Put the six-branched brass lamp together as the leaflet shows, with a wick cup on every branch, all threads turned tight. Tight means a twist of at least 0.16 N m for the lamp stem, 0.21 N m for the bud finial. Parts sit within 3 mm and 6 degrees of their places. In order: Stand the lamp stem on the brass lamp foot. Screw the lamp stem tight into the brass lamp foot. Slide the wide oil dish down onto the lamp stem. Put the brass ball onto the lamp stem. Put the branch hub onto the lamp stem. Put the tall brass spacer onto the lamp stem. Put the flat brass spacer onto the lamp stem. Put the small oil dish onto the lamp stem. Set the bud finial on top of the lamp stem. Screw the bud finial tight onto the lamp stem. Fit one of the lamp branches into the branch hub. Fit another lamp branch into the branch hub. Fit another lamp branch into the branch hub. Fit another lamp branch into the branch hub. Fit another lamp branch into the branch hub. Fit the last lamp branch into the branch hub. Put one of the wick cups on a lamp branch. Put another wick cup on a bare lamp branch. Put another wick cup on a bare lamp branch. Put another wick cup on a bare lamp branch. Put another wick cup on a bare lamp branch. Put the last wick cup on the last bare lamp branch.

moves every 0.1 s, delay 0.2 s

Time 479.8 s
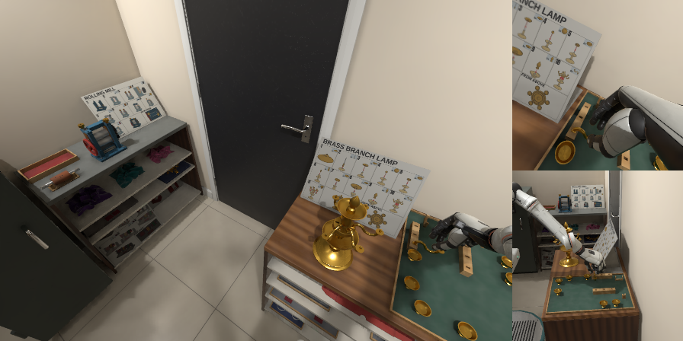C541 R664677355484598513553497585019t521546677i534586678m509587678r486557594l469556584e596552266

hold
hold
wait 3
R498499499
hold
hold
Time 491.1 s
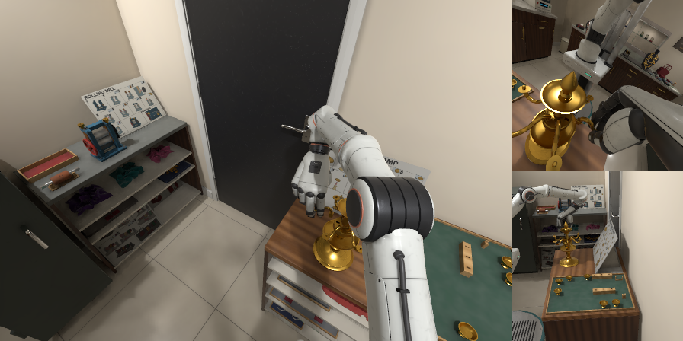C541 R554648368511599492458497409003t521554676i535577678m509579677r486561579l469560572e554568303

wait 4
R501498496503500502500
R502498495505500504500t504518494m499491496
R502498496506500505500
R501499497506501505500
R501498497505501504500
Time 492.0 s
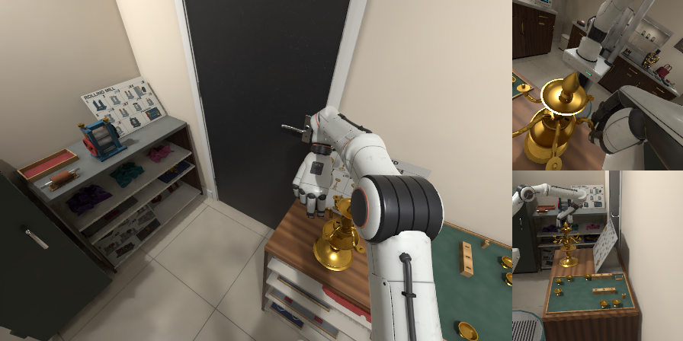C541 R554648367508600496458500409003t522554676i535577678m509579677r486561579l469560572e555565301

R501497497504501503500
R501498498502500502500
hold
hold
R500499498
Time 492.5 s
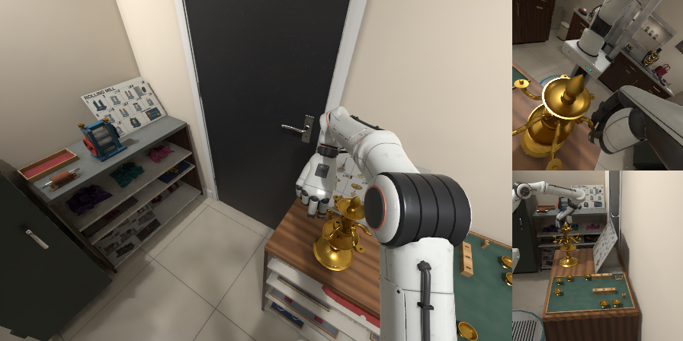C541 R554648367501600503457504410003t522554676i535578678m509578677r486561579l469560572e556560297

hold
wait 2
R506498496501500500500
R511498494501499500500
R514499493501499500500
R513500494501499500500
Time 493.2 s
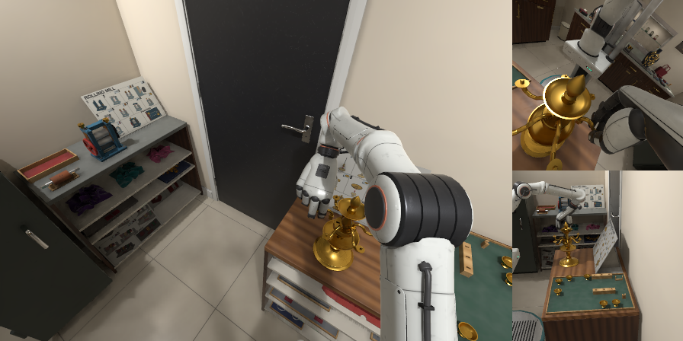C541 R555648366501600504457504410003t522554676i535578678m509578677r486561579l469560572e557559296

R508500496
R503500497
R501501497
R500502497
R500502497
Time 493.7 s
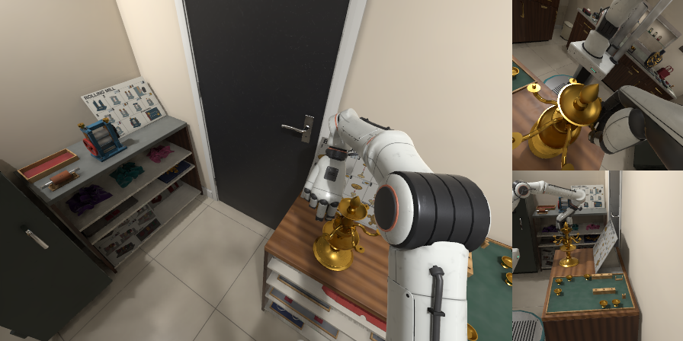C541 R560648365501600505458505409003t522554676i535578678m509578677r486561579l469560572e558557294

R500502497
hold
R500500498501500500500
R501501499
R502501500
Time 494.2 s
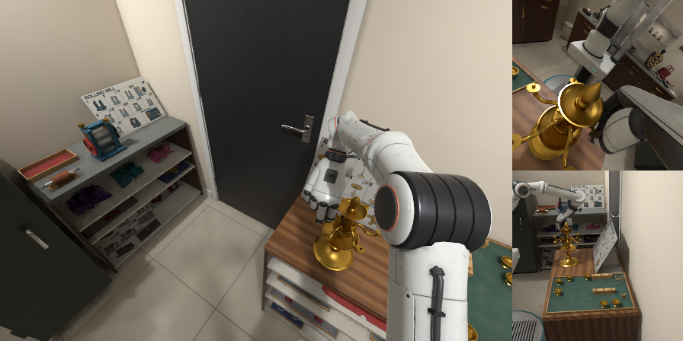C541 R560650364501600505458505409003t522554676i535577678m509579678r486561579l469560572e558557294

R501501500
R500501498
hold
hold
hold
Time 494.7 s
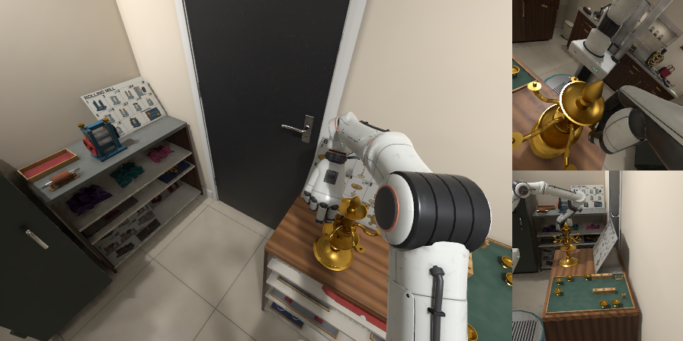C541 R560651364501600506458506409003t522554677i535578678m509578678r486561579l469560572e558557294

R500501499
R500503499
R500503498
R500502498t502514496i497492498m500494498
R500501499t501505499i499497499m500498499
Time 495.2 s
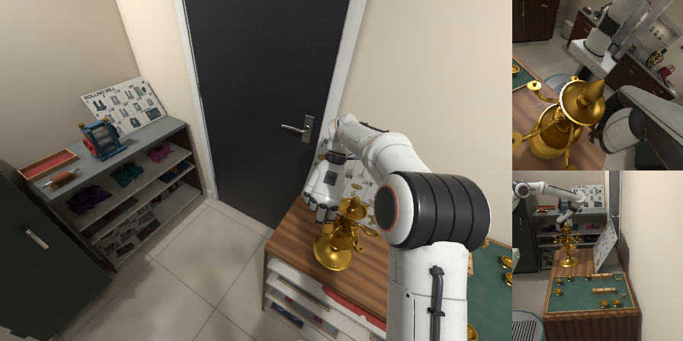C541 R560652364501600506458506409003t522554677i535578678m509578678r486561579l469560572e559557294

R500501499t500499500i500501500m500501500
Rt500499500
Rt500499500i500502500m500502500
Rt500498500i500502500m500502500
Rt500495500i500508500m500505500r500499502l500499502
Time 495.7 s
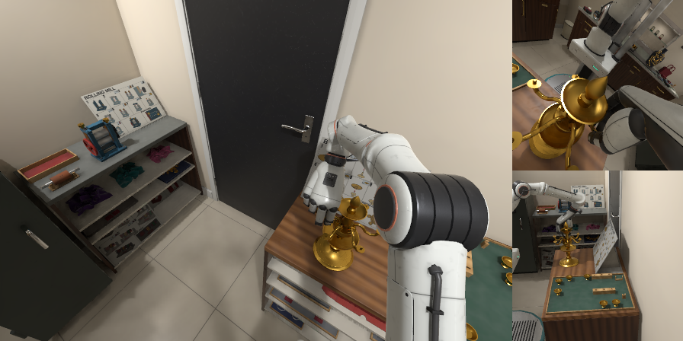C541 R560653364501600506458506409006t522552677i535579679m509580678r486561579l469560572e558558294

Rt500492500i500508500m500507500l500500504
Rt500495500i499506500m500506500r500497508l500498505
Rr500498506l502497508
R501498498
R501492498r500500503l501499503
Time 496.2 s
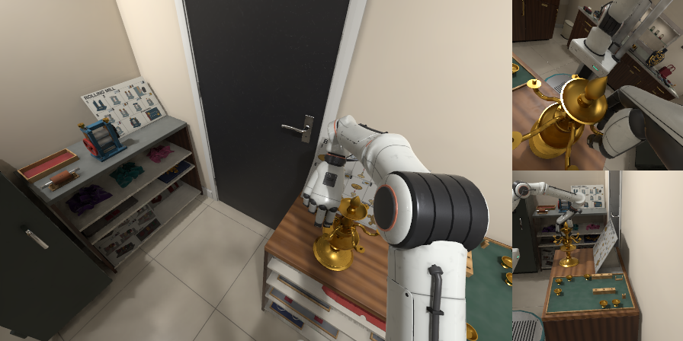C541 R560653364501600506458506409022t522545677i534588678m509587678r486559583l468559576e559558294

R500483499r500500503l500500502
R497472500t500495500i500505500m500505500r500500503l500500502
R492462501500501500500t500489500i500511500m500511500r500500503
R484456499499502500500t500487500i500513500m500513500r500500503l501499501
R477455494499504500500r500500503l501499501
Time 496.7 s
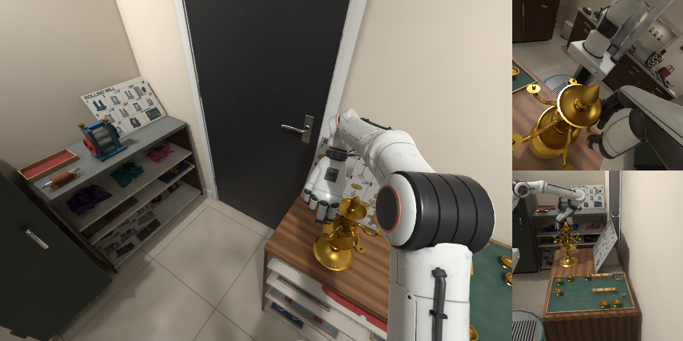C541 R560646364501600506458506409025t522543677i534589678m509590678r486558590l469556583e558556293

R476462481499505500500
R479471465499505500500
R488487453499505500500
R498501447499506500500
R509512447498507501500
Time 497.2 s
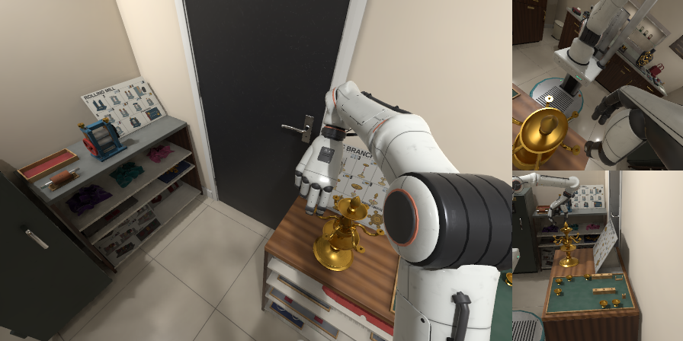C541 R549625357502600505452506412050t522531677i534602678m509602678r486557594l470555585e555547282

R516518449498507501500
R521522453498507501500
R525525455498507501500
R529526460498507501500
R533527464498508501500
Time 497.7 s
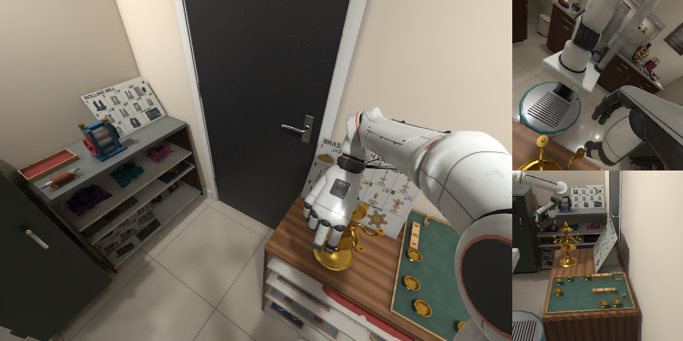C541 R554632330502600505442505419050t522531677i534602678m509603678r486557594l470555585e556536260

R536528468498508500500
R538527472498507500500
R541528476499507500500
R543528480499507500500
R546528485499507499500
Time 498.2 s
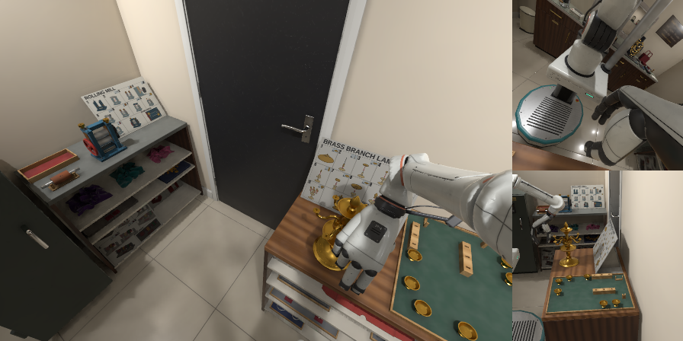C541 R572647312501600502430502428050t522531677i534602678m509603678r486557594l470555585e560534253

R547527491499507499500
R548526497499507499500
R548525503499506499500
R549524509500506499500
R548522515500506499500
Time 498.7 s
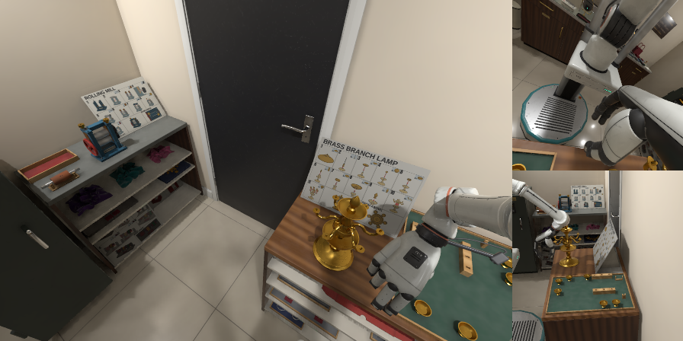C541 R597663306500600501421500439050t522531677i534602678m509603678r486557594l470555585e572539261

R545519520500505499500
R541517524500504498500
R537515526501503498500
R529511525501503498500
R523509521
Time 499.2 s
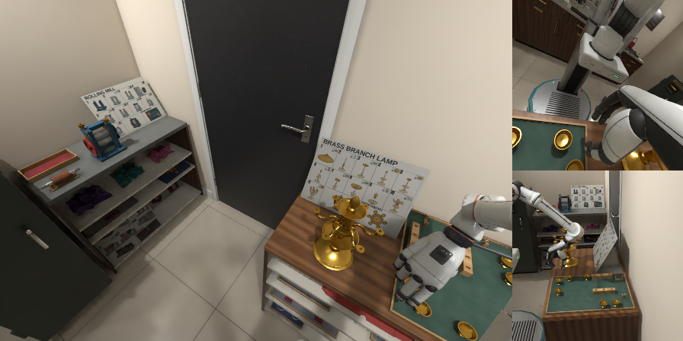C541 R622674315499600499415498448050t522531677i534602678m509603678r486557594l470555585e591553274

R516508516501501499500
R510505510
R504502505
hold
hold
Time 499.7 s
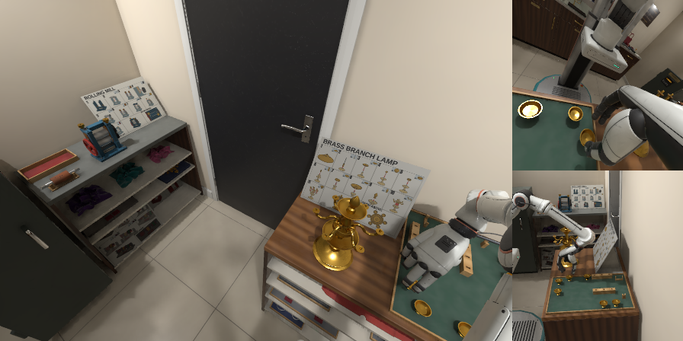C541 R633679324499600499413498451050t522531677i534602678m509603678r486557594l470555585e599564281

R500499500501500499500
hold
R499499499
hold
hold
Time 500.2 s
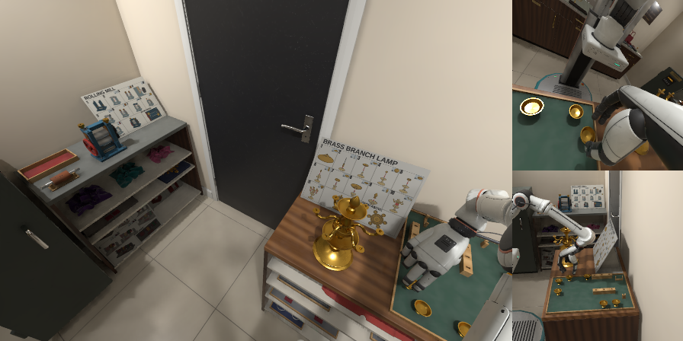C541 R633680325500600500413500451050t522531677i534602678m509603678r486557594l470555585e599564281

hold
hold
R499499500
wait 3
R499506500
R499513500
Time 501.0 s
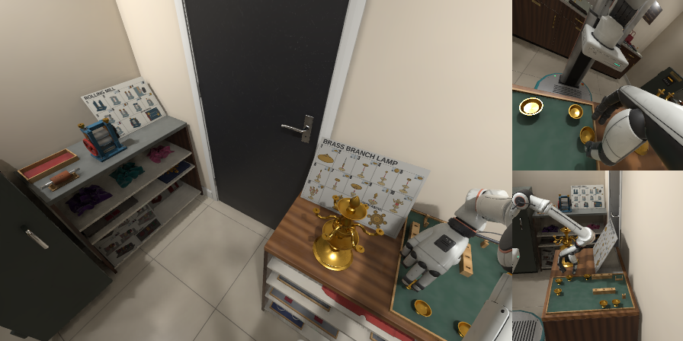C541 R633680325500600500413500451050t522531677i534602678m509603678r486557594l470555585e599563281

R499517500
R499515500
R499514499
R499511499t500505500i500496500m500497500
R500506499t500507500i500494500m500495500
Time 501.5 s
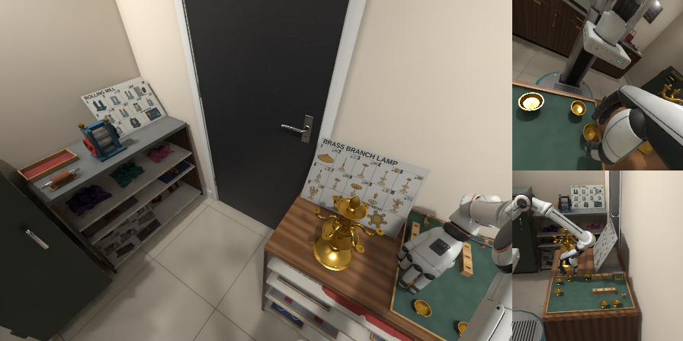C541 R633686326500600500413500451050t522531677i534602678m509603678r486557594l470555585e600567283

R500503499t500507500i500494500m500495500
Rt500506500i500493500m500495500
Rt500500499i500498500m500495500
Rm500495500
Rt500505499i500496499m500499500
